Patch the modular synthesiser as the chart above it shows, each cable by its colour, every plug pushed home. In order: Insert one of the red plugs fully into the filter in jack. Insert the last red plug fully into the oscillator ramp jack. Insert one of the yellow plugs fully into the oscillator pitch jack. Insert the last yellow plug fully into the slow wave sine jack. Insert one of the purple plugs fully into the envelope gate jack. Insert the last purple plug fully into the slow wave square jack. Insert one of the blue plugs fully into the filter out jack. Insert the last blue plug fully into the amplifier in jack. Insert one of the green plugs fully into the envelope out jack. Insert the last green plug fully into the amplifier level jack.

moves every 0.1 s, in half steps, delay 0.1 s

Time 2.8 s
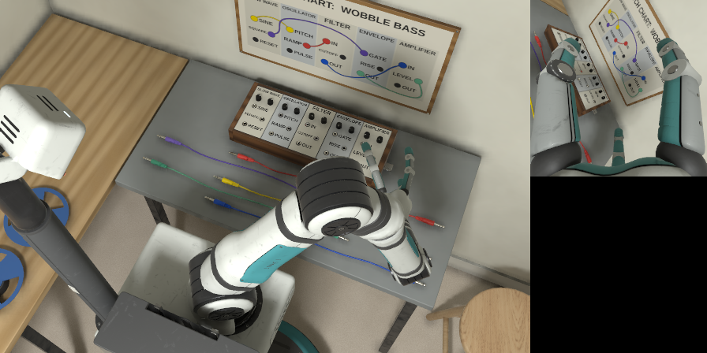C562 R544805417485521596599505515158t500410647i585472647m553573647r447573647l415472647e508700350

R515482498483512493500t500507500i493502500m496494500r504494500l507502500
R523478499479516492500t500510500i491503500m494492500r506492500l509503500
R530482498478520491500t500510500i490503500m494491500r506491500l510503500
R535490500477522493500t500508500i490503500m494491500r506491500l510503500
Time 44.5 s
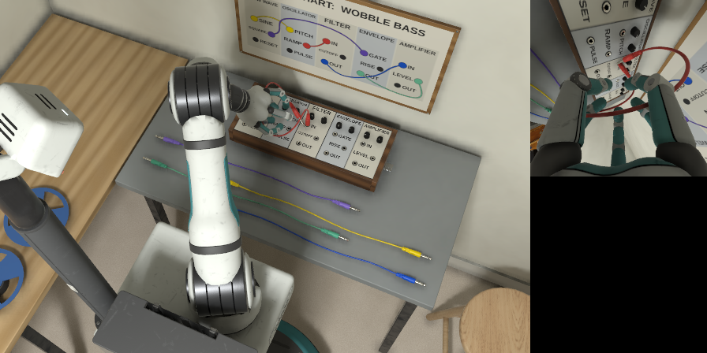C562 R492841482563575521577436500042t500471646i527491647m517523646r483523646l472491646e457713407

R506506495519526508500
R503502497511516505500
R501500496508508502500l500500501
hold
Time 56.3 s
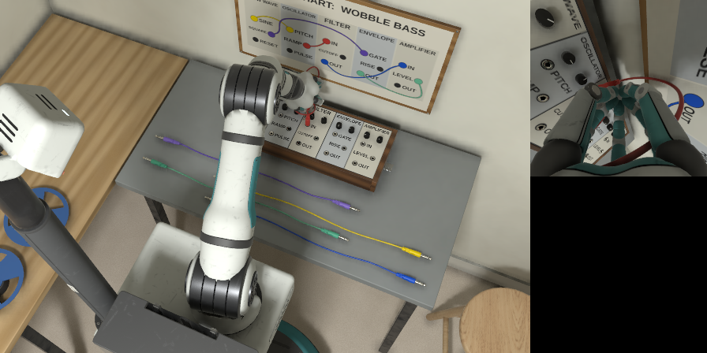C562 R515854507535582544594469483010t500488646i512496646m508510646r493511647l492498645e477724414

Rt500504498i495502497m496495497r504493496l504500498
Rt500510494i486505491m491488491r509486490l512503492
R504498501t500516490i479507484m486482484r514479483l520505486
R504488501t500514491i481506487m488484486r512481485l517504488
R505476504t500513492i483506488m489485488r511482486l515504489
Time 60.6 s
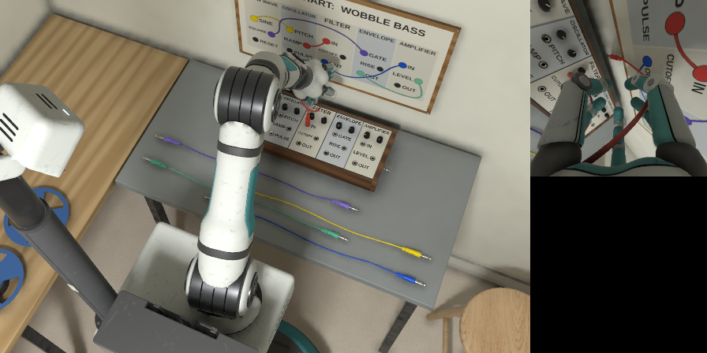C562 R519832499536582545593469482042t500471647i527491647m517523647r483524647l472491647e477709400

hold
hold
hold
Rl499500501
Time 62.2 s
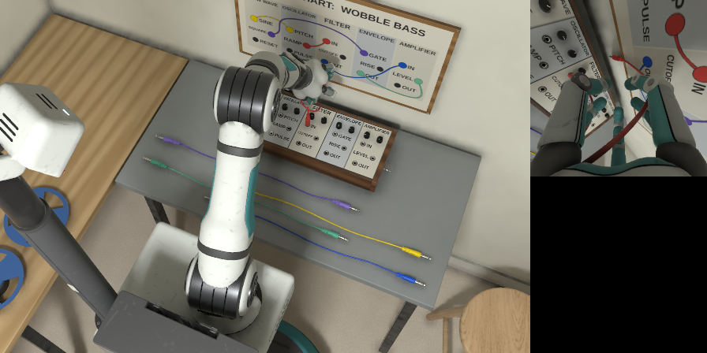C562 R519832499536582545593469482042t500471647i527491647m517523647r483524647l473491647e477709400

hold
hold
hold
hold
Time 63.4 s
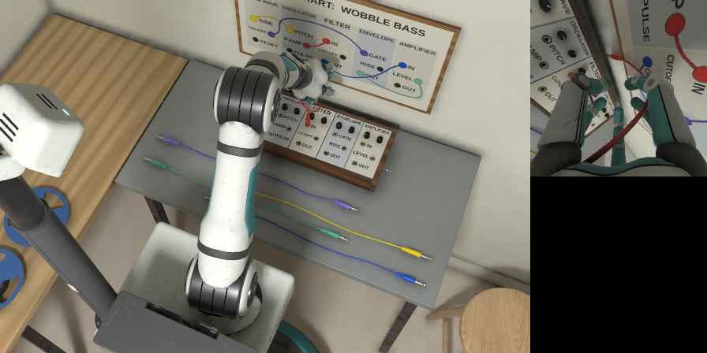C562 R519832499536582545593469482042t500471647i527491647m517523647r483524647l473491647e477709400

R508482481487500488500
R511490476481500486500
R514502473479500487500
R511508483484500491500
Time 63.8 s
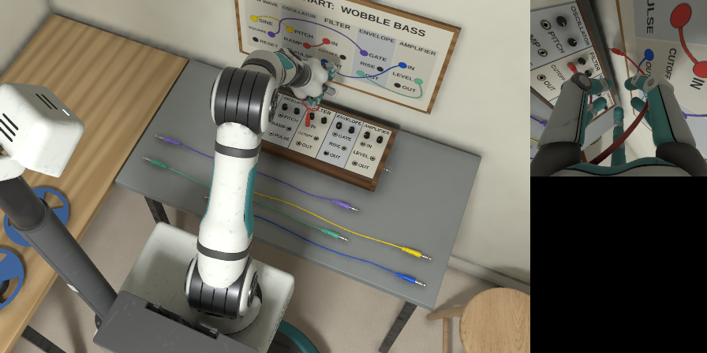C562 R521830496542583538591461486042t500471647i527491647m517523647r483524647l473491647e475708400

R507506492491500495500
R503504497
hold
hold
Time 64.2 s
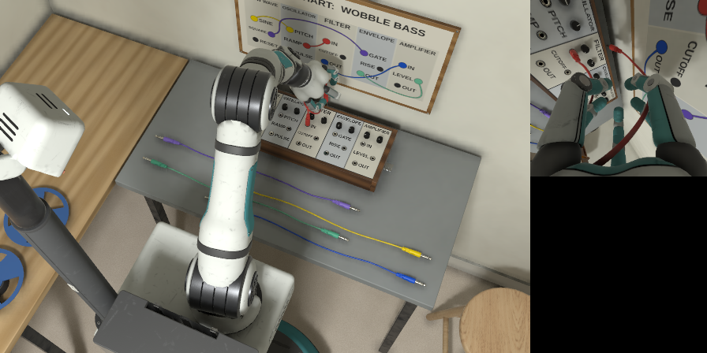C562 R522832494545584531589456489042t500471647i527491647m517523647r483524647l473491647e475709401

hold
hold
hold
hold
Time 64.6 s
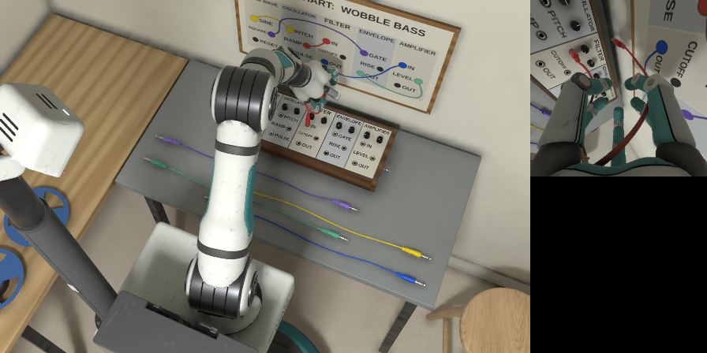C562 R522832494545584531589456489042t500471647i527491647m517523647r483524647l473491647e475709401

hold
hold
hold
hold
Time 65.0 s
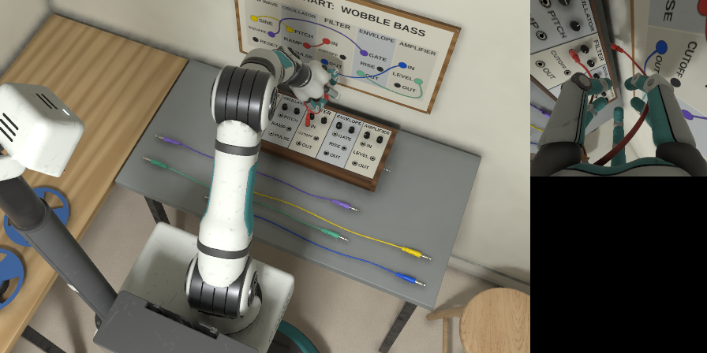C562 R522832494545584531589456489042t500471647i527491647m517523647r483524647l473491647e475709401

hold
hold
hold
hold
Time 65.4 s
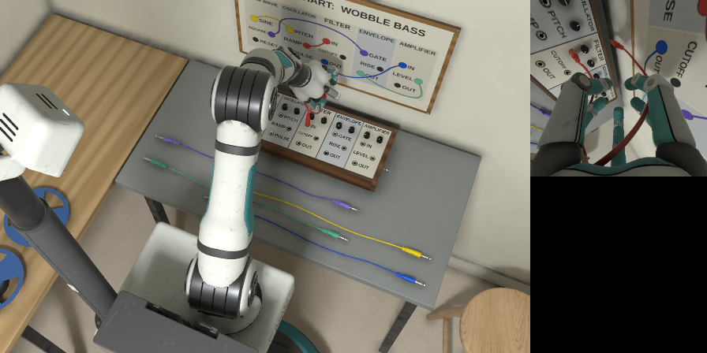C562 R522832494545584531589456489042t500471647i527491647m517523647r483524647l473491647e475709401

hold
hold
R504492499504500507500
R508488500508500515500
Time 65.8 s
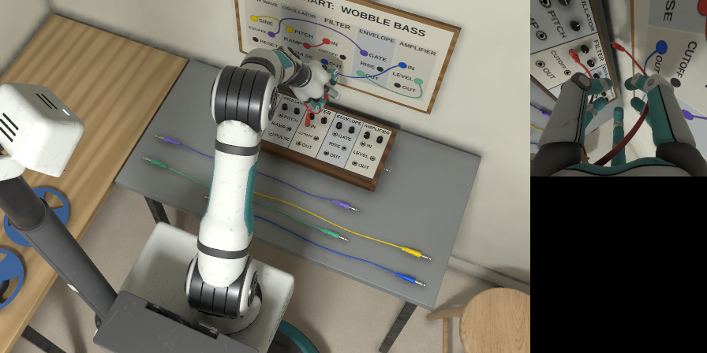C562 R522832494545584531589456489042t500471647i527491647m517523647r483524647l473491647e475709401

R515486505515500521500
R522488509520500525500
R526492512522500523500
R526498512523502519500
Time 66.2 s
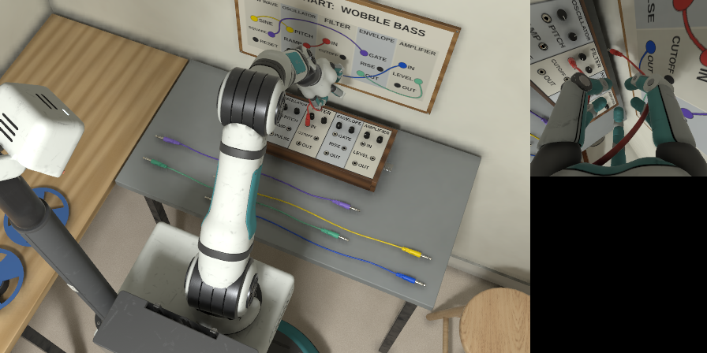C562 R524830496533586539595471486042t500471647i527491647m517523647r483524647l473491647e479708398

R524506511525504514500
R522514511525506507500
R516520509522506502500
R508518509517504499500
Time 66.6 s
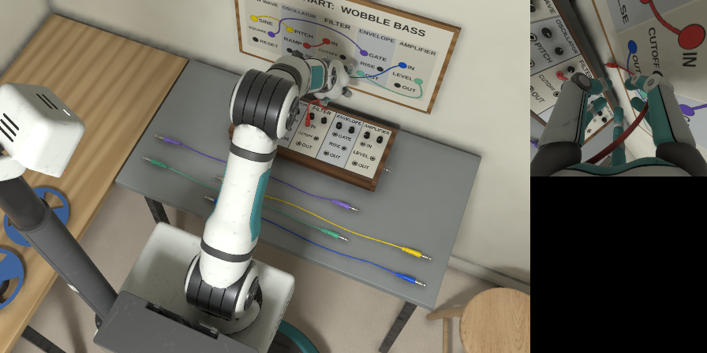C562 R529831500525581553596484479042t500471647i527491647m517523647r483524647l473491647e484709398

R507516504512506495500
R509516498507508490500
R511522497505512485500
R511526499501514482500
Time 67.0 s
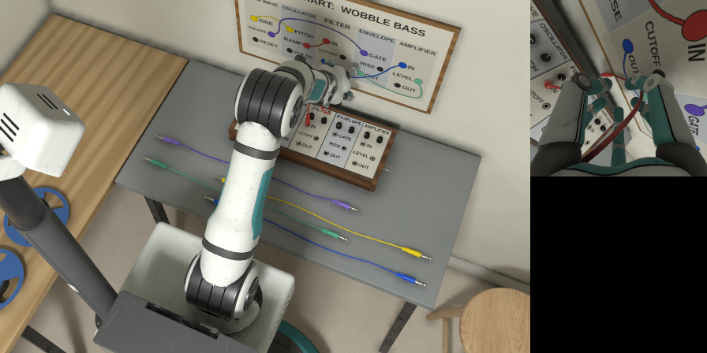C562 R531835502528575560595484474042t500471647i527491647m517523647r483524647l473491647e486712401

R508530500500516479500
R506524502497514480500
R504520499494512484500
R502514499495510488500
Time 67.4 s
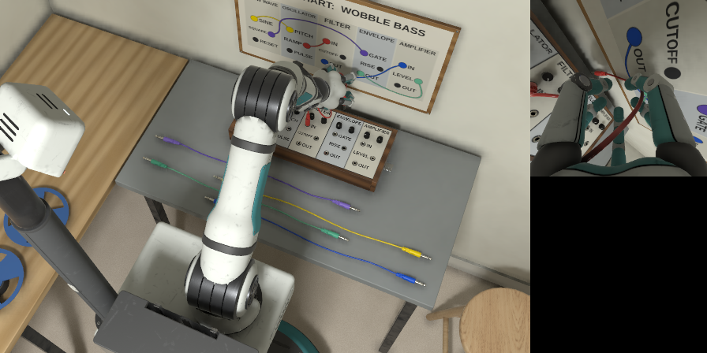C562 R533840502544570556589472465042t500471647i527491647m517523647r483524647l473491647e483717406

R502506499496506493500
R501502496
R501500498
hold
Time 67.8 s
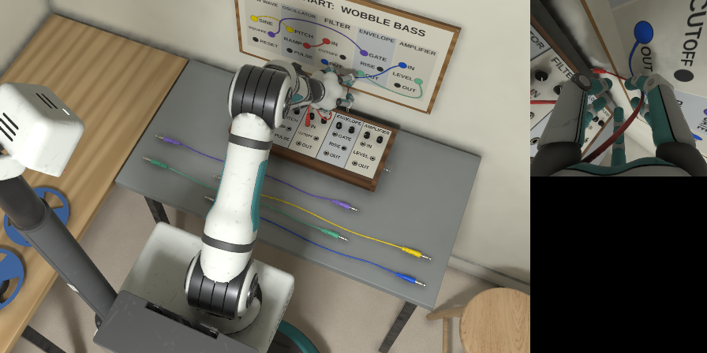C562 R533843502551569552586465462042t500471647i527491647m517523647r483524647l473491647e482719409

hold
hold
R502496494501502498500
R503486484
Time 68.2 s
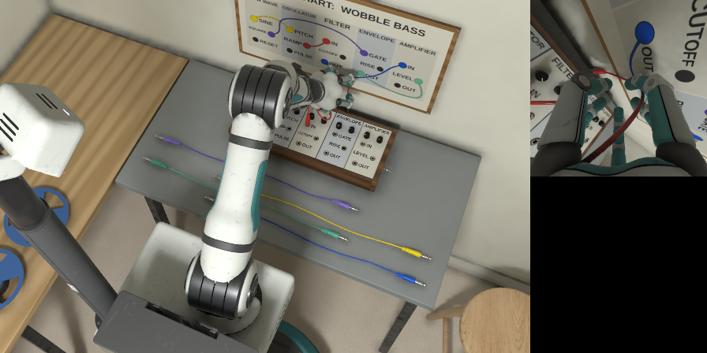C562 R533843503551569552586465462042t500471647i527491647m517523647r483524647l473491647e482719409

R503476470500502500500
R505472441498504501500
R506476416495506503500
R508486404493508504500
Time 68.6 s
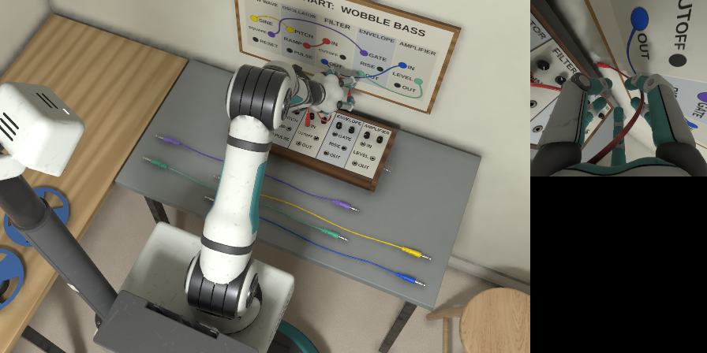C562 R534839496552569550585465461042t500471647i527491647m517523647r483524647l473491647e481714405

R511494401491508503500
R511500401489508503500
R509504400491510503500
R509506400490510505500
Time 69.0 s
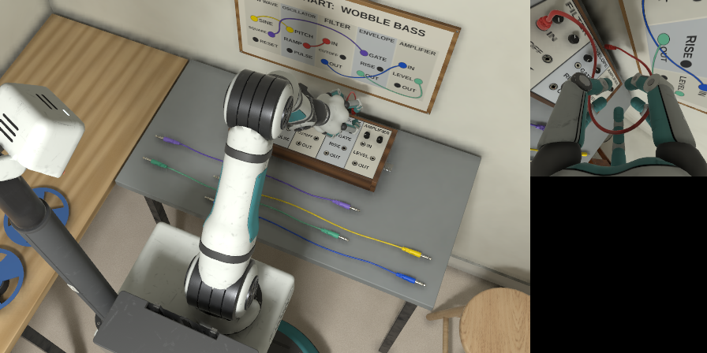C562 R536837475553573543584464459042t500471647i527491647m517523647r483524647l473491647e482706395

R509504398490510505500
R509504400491512503500
R509506400491512503500
R506506402491512503500
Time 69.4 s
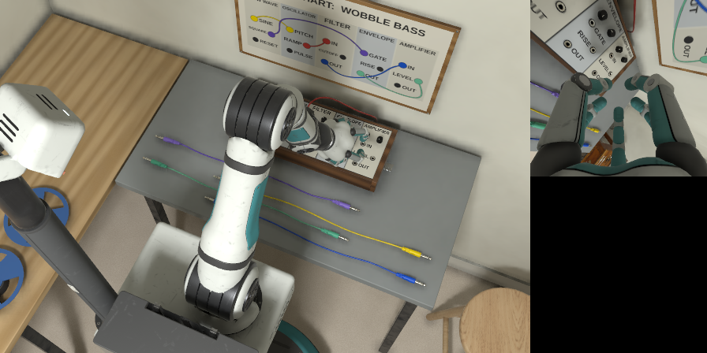C562 R537839454553578534582464455042t500471647i527491647m517523647r483524647l473491647e482701387

R506506402493514504500
R501504404493514504500
R497502413493510504500
R495502440495506503500
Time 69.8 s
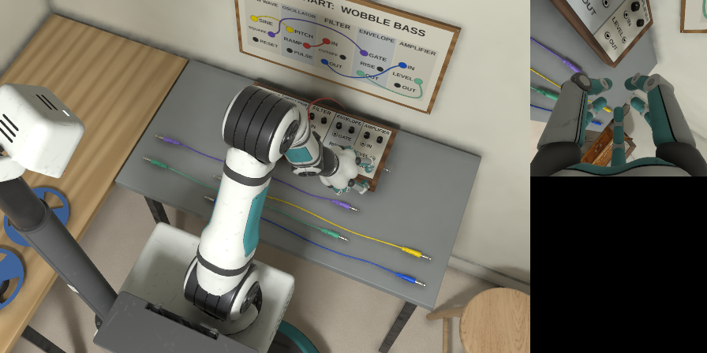C562 R538840433554581524578464449042t500471647i527491647m517523647r483524647l473491647e482697380

R498500466498504501500
R498500485
hold
hold
